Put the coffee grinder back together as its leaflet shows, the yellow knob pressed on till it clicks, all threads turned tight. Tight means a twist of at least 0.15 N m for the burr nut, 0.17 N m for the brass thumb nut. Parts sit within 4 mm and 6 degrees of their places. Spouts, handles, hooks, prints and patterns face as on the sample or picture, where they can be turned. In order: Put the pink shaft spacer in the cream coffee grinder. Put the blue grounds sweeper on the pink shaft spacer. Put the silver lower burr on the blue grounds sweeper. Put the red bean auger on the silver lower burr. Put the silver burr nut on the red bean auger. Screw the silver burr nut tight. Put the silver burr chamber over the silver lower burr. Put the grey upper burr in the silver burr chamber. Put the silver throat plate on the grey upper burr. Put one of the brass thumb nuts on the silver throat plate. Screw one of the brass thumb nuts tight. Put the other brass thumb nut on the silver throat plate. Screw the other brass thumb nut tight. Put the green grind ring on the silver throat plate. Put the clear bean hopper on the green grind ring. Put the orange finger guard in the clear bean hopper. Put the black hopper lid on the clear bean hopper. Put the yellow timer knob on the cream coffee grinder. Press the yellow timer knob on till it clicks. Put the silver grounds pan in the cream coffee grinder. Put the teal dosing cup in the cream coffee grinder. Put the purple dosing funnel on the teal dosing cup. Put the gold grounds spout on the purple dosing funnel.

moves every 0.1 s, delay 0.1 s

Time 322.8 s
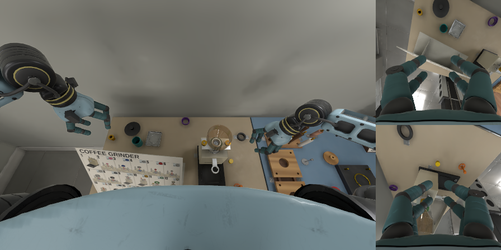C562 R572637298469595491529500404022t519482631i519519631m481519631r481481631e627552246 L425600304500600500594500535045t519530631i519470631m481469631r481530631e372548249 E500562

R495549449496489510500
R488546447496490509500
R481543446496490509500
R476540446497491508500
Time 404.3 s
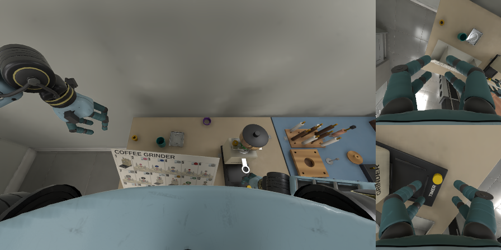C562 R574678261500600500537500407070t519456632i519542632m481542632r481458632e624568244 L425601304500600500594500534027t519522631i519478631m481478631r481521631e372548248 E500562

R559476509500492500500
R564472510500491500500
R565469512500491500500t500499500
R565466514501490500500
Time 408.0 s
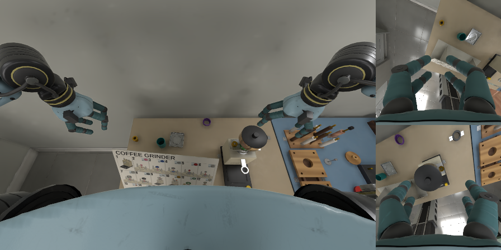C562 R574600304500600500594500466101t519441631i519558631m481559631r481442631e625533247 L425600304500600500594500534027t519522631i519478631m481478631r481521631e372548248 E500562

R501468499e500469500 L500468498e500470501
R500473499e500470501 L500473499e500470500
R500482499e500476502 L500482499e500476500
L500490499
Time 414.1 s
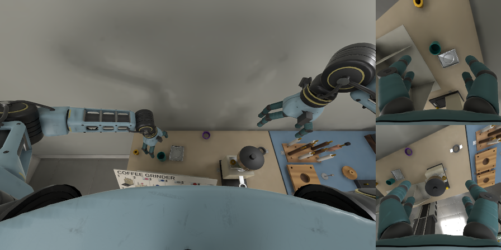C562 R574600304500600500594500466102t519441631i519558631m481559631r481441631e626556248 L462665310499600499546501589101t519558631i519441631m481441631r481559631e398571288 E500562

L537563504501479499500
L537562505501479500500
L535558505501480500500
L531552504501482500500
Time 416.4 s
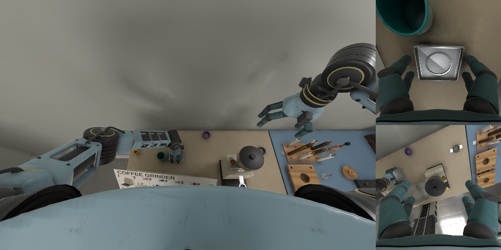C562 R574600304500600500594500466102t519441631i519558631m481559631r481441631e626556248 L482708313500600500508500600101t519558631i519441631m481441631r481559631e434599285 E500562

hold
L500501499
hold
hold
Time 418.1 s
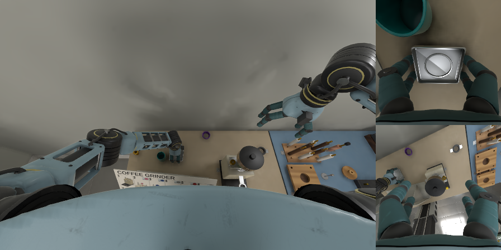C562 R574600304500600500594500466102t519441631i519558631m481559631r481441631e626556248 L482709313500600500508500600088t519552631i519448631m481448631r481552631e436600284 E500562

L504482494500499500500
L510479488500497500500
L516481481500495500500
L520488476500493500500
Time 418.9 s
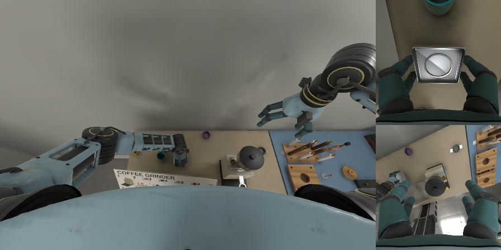C562 R574600304500600500594500466102t519441631i519558631m481559631r481441631e626556248 L489703305500600500501500600088t519552631i519448631m481448631r481552631e434599285 E500562

L501502497
hold
hold
hold
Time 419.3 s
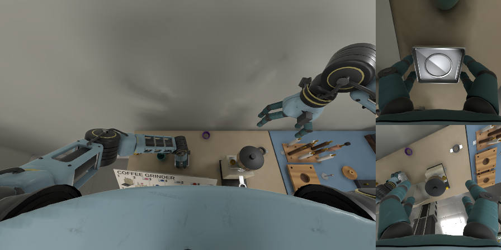C562 R574600304500600500594500466102t519441631i519558631m481559631r481441631e626556248 L490704304500600500500500600088t519552631i519448631m481448631r481552631e435600284 E500562

L500501499
L500504499
L499508499
L499511499
L499512499
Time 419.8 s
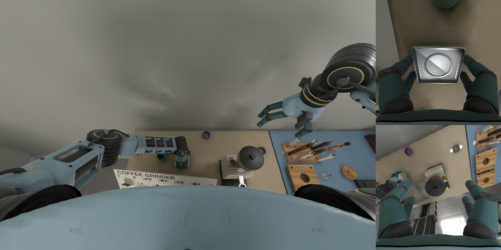C562 R574600304500600500594500466102t519441631i519558631m481559631r481441631e626556248 L490706304500600500500500600088t519552631i519448631m481448631r481552631e436600284 E500562

L499511499
L499508499
L500505499
hold
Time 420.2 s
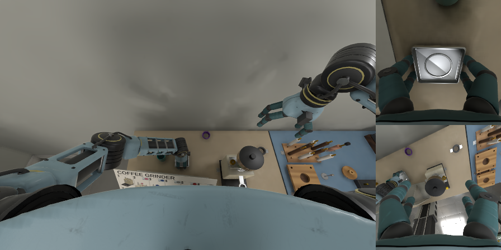C562 R574600304500600500594500466102t519441631i519558631m481559631r481441631e626556248 L490709304500600500500500600088t519552631i519448631m481448631r481552631e438602282 E500562

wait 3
Lt500496501i500507501m500506501r500494501
Lt500499500i500499500m500499500r500501500
Lt500502500i500498500m500498500r500502500
Lt500504500i500496500m500496500r500504500
L499500499t500506500i500495500m500495500r500505500
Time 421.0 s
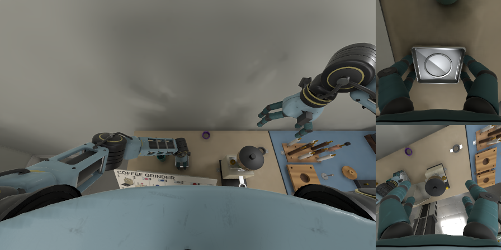C562 R574600304500600500594500466102t519441631i519558631m481559631r481441631e626556249 L491710304500600500500500600092t519554631i519446631m481446631r481554631e439602282 E500562

hold
hold
hold
L499498499
L499496499
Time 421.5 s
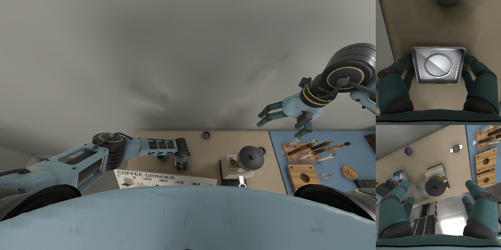C562 R574600304500600500594500466102t519441631i519558631m481559631r481441631e626556249 L490710304500600500500500600102t519559631i519441631m481441631r481559631e439602282 E500562

L498489500500501500500
L495479499500502500500
L490466499500505500500e472482516
L481455499500509500500
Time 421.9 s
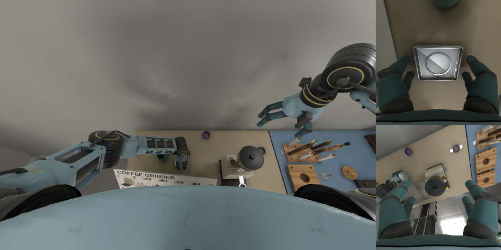C562 R574600304500600500594500466102t519441631i519558631m481559631r481441631e626556249 L490706304500600500501500600102t519559631i519441631m481441631r481559631e437601283 E500562

L471446499500515500500
L462441499499520500500
L456439499499523500500
L453438499499525500500
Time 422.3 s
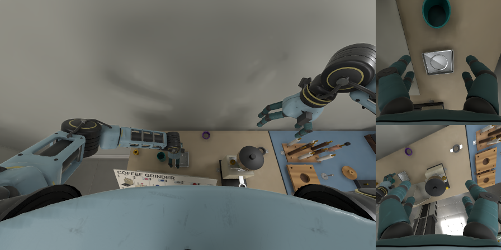C562 R574600304500600500594500466102t519441631i519558631m481559631r481441631e626556248 L482690304500600501516499599102t519559631i519441631m481441631r481559631e423593289 E500562

L452438499499526500500
L451437499499526500500
L451437499499526501500e448450489
L451437499500526501500e451450483
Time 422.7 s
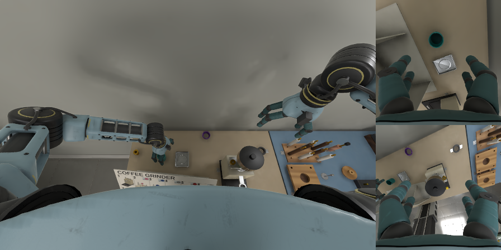C562 R574600304500600500594500466102t519441631i519558631m481559631r481441631e626556248 L467671304500600500542499591102t519559631i519441631m481441631r481559631e405579289 E500562

L451438499500527501500e453451476
L451438498499527500500
L451438498499527500500
L451438498499526500500
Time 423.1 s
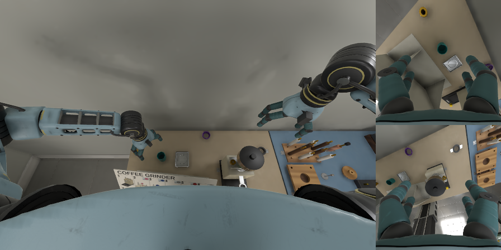C562 R574600304500600500594500466102t519441631i519558631m481559631r481441631e626556248 L452652304500600501565499576102t519559631i519441631m481441631r481559631e390564283 E500562

L451438498499526500500
L451438499499526501500
L454440499499526501500
L457445499499524501500
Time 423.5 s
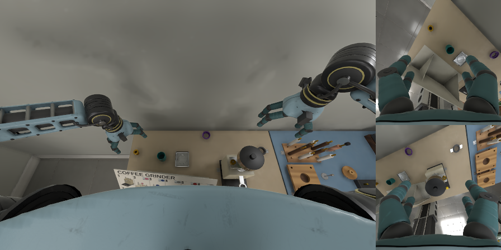C562 R574600304500600500594500466102t519441631i519558631m481559631r481441631e626556249 L437633305500600501583499555102t519559631i519441631m481441631r481559631e378553267 E500562

L465454499499520500500
L473466499499515500500
L482478498500510500500
L490488499
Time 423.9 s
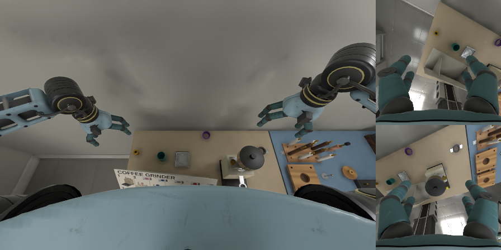C562 R574600304500600500594500466102t519441631i519558631m481559631r481441631e626556249 L427619305500600500593500537102t519559631i519441631m481441631r481559631e373550253 E500562

L496494499
hold
hold
hold
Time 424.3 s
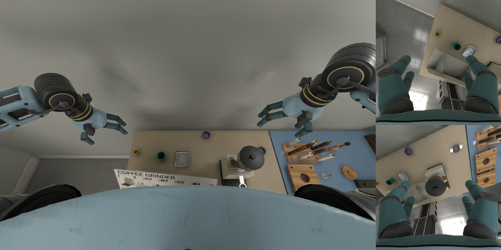C562 R574600304500600500594500466102t519441631i519558631m481559631r481441631e626556249 L425617305500600500594500534102t519559631i519441631m481441631r481559631e373550250 E500562

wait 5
B496500500
B487500500
B479500500
B480500500
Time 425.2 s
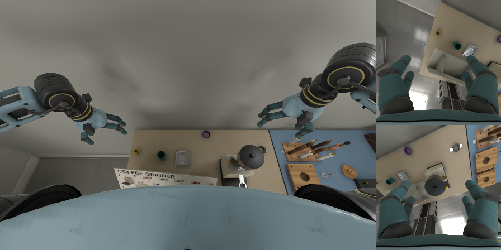C563 R574600303500600500594500466102t519441631i519558631m481559631r481441631e626556248 L425617304500600500594500534102t519559631i519441631m481441631r481559631e373550249 E500562

hold
hold
hold
hold
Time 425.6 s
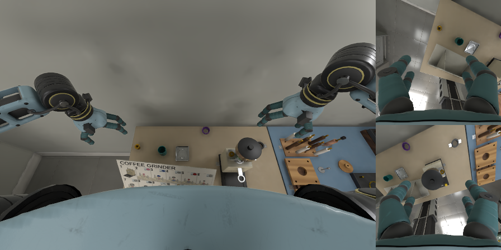C562 R575600305500600501594500466102t519441631i519558631m481559631r481441631e626556252 L425617306500600501594499534102t519559631i519441631m481441631r481559631e373550253 E500562

hold
hold
hold
hold
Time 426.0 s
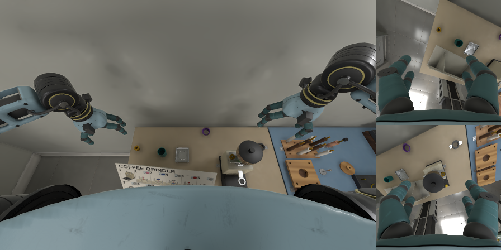C562 R574600304500600500594500466102t519441631i519558631m481559631r481441631e626556248 L425617304500600500594500534102t519559631i519441631m481441631r481559631e373550249 E500562

hold
hold
hold
hold
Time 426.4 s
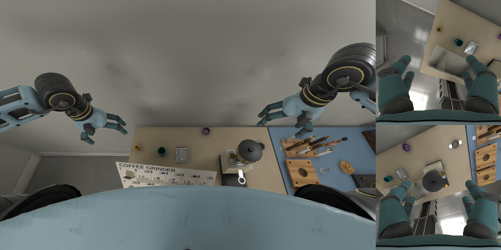C562 R575600304500600500594500466102t519441631i519558631m481559631r481441631e626556249 L425617305500600500594500534102t519559631i519441631m481441631r481559631e373550250 E500562

hold
hold
R496503498501497500500
R490508500501493500500
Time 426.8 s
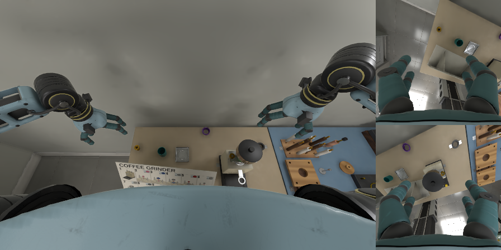C562 R574600304500600500594500466102t519441631i519558631m481559631r481441631e626556249 L425617305500600500594500534102t519559631i519441631m481441631r481559631e373550250 E500562

R478517501503486500500
R467525502505479499500
R455533502507472499500
R446539502508467499500
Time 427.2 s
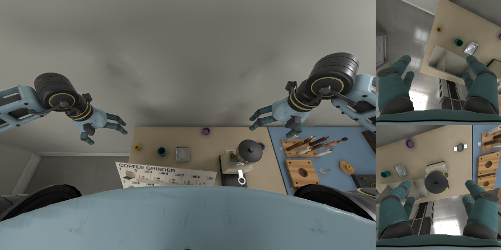C562 R568606305500600503598500480102t519441631i519558631m481559631r481442631e624564252 L425617305500600500594500534102t519559631i519441631m481441631r481559631e373550250 E500562

R441543502509463500500
R439545502509462501500
R439546502509462503500
R441548502509462503500
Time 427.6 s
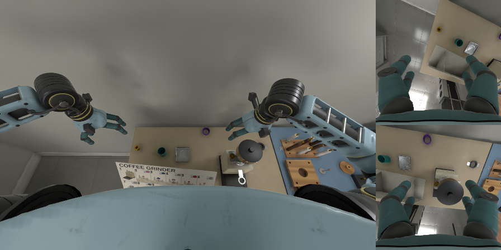C562 R551619306498599511598500518102t519441631i519558631m481559631r481441631e616580260 L425617305500600500594500534102t519559631i519441631m481441631r481559631e373550250 E500562

R444551501509464504500
R447554501508465504500
R450557501507468505500
R453560501506469505500
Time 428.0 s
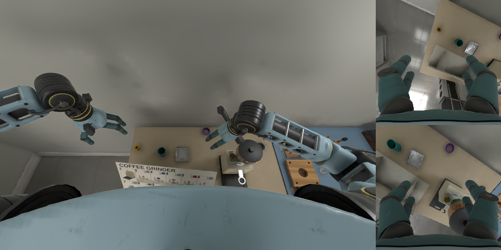C562 R533635307490598517584500554102t519441631i519558631m481559631r481441631e608590264 L425617305500600500594500534102t519559631i519441631m481441631r481559631e373550250 E500562

R455561502506470506500
R456562502505470506500
R456563502505471506500e472521503
R457563502504471506500e469520505
